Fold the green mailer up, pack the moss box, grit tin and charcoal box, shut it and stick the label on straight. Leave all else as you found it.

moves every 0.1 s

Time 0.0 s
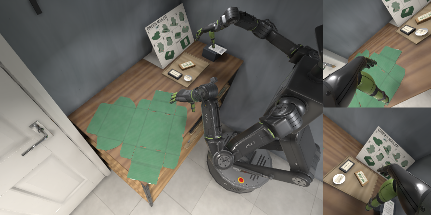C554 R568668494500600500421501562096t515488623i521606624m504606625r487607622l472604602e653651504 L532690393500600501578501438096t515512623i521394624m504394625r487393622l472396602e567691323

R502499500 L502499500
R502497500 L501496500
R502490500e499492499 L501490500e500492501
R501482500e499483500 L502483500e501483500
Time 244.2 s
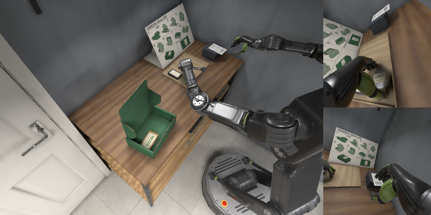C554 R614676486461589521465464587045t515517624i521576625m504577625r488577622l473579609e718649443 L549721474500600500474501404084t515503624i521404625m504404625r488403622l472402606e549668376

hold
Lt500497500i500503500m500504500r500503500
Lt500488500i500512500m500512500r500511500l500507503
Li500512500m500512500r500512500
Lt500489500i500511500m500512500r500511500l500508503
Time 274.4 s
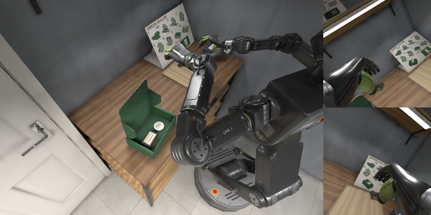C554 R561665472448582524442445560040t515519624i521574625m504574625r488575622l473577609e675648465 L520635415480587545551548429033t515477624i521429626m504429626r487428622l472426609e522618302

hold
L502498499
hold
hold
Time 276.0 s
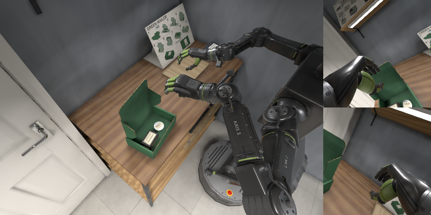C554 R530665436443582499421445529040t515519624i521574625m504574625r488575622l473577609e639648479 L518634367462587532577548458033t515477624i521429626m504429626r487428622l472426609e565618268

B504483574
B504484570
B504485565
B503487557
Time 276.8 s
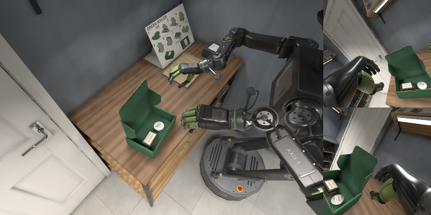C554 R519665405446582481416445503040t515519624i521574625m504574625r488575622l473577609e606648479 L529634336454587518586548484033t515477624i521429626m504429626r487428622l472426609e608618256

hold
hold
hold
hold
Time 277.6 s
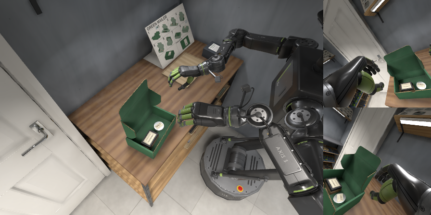C554 R519669405445581480418443496040t515519624i521574625m504574625r488575622l473577609e607650480 L525634339457589518587546481033t515477624i521429626m504429626r487428622l472426609e599624257

R500518500502493504500 L481501519497503497500e435558527
R502523500503491505500 L477502523497504496500e438549540
R503531499505488507500 L470500533496505494500e438536550
R503538500506486508500 L464500540495506493500e444520556
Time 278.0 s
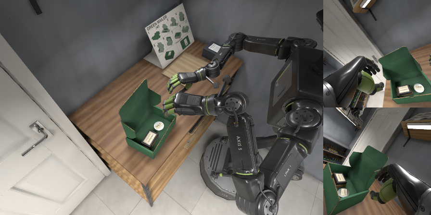C554 R519682404441577476425437480040t515519624i521574625m504574625r488575622l473577609e611657482 L513635350465592516589538474033t515477624i521429626m504429626r487428622l472426609e571645274

R503541500505485508500 L461501543495506494500
R503532500504488506500 L460501541495506494500
R503515500502494503500 L460501539495506494500
L460501538495506494500
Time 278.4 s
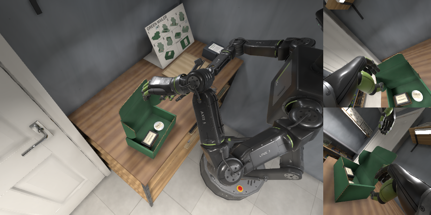C554 R520693404440574471433433467040t515519624i521574625m504574625r488575622l473577609e615666483 L495636368478597511589525462033t515477624i521429626m504429626r487428622l472426609e554646298

L460501538496506494500
L459500538496506495500
L459500537496505495500
L468500529497504496500
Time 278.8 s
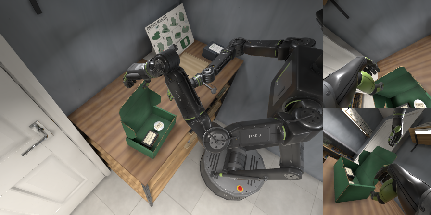C554 R520693404440574471433433467040t515519624i521574625m504574625r488575622l473577609e615666483 L478638385489599506587512453033t515477624i521429626m504429626r487428622l472426609e546638321

L485500514
R502498499 L497499502
hold
hold
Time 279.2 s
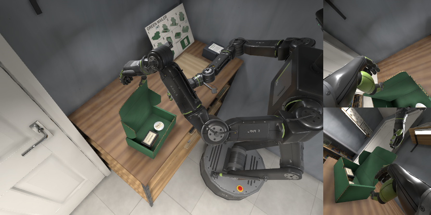C554 R520692403440574471433433467040t515519624i521574625m504574625r488575622l473577609e615666483 L476638387489599506587512452033t515477624i521429626m504429626r487428622l472426609e546635327

hold
R498508496 L500507500498500496500
R496517489 L499515500496500493500
R495520486 L500521500496500494500
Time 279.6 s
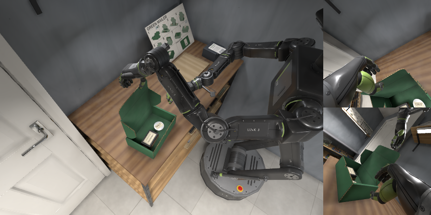C554 R518697400440574470433433467040t515519624i521574625m504574625r488575622l473577609e615670480 L475642387496600502587505451033t515477624i521429626m504429626r487428622l472426609e546635328

R495519487500501500500 L501522499497500495500
R497517490 L502514499
R499513494
R500510498
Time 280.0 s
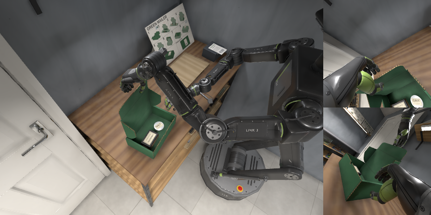C554 R517705396440574471433433468040t515519624i521574625m504574625r488575622l473577609e614677473 L475648386499600500587501451033t515477624i521429626m504429626r487428622l472426609e546637329

R501509500
R501505500
hold
hold
L502499500
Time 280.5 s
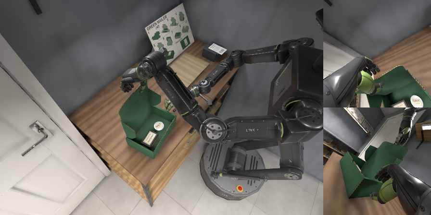C554 R516707396440574471433433468040t515519624i521574625m504574625r488575622l473577609e615679472 L475648386499600500587501451033t515477624i521429626m504429626r487428622l472426609e546637329

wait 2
R502498500
Re497496501 L503498500
hold
L503499500
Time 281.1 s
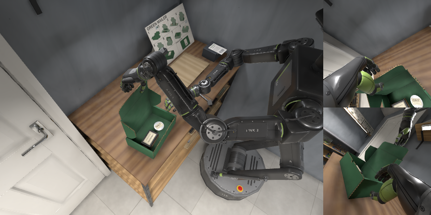C554 R516707396440574471433433468040t515519624i521574625m504574625r488575622l473577609e615678472 L476648386499600500587501451033t515477624i521429626m504429626r487428622l472426609e546637329

hold
hold
R502500501
R502503501
R501505500
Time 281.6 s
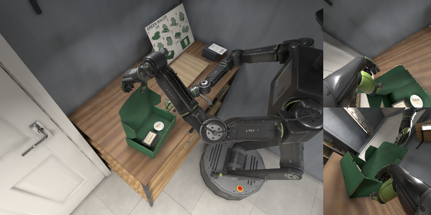C554 R517707396440574471433433468040t515519624i521574625m504574625r488575622l473577609e615679472 L476648386499600500587501451033t515477624i521429626m504429626r487428622l472426609e546637329

R501506500
R501505500
R502505500
R502506501
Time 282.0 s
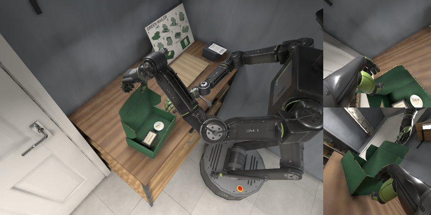C554 R517710396439574471433433468041t515519624i521576625m504574625r488575622l473577609e616681471 L476648386499600500587501451033t515477624i521429626m504429626r487428622l472426609e546637329

R501507501
R500507501i500496500
Ri500494500
Ri500493500
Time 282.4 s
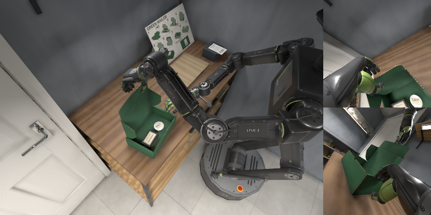C554 R517710396439573470434432468043t515519624i521579625m504574625r488575622l473577609e617682470 L476648386499600500587501451033t515477624i521429626m504429626r487428622l472426609e546637329

Ri500492500
Ri500491499
R500507501i500490499 L500502500500500499500t500498500i500503500m500501500r500505500l500505500
R501509501i500490499 L500507500499501497500t501491499i500506499m500503499
R501510501i500489499 L499510500498501496500t500495500i500506500m500506500r500505500l500505500
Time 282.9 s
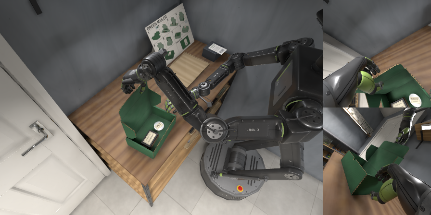C554 R517711396438573470434432468043t515519624i521579625m504574625r488575622l473577609e617683470 L476650386502600499587498451025t516473624i521433625m504431625r487432622l472431609e546637330

R501511501 L499511500498500496500t500496500i500506500r500505500l500505500
Ri500487499 L500508501t499498500i500505500m500505500r500505500l500506500
R500511501i500486499 L500504500499500499500t500497500i500506500m500505500r500505500l500506500
R500512501i500485499 Lt500497500i500506500m500505500r500505500l500506500
